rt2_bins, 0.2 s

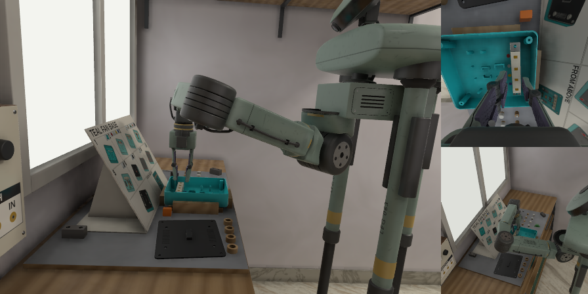R 611 -202 863, 1 1 -100, 100 -4 1, 28. Base. Camera 537 751 1144, -5 -98 -19, -100 4 6

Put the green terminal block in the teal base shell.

0 114 105 132 127 129 91 187 128 128 128
